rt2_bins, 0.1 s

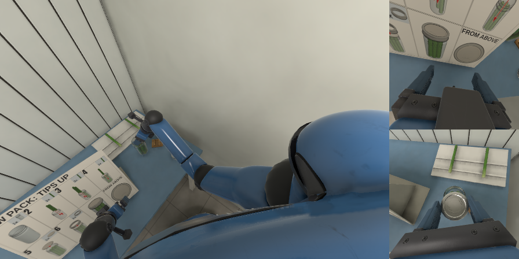R 616 57 170, 35 44 -83, 78 -63 0, 65. L 336 238 103, 50 5 -87, 36 -92 16, 94. Base. Camera 98 -30 830, 54 -24 -80, -41 -91 0

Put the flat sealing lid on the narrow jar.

0 133 134 125 128 128 128 93 128 128 128 128 128 128 0 128 128 128
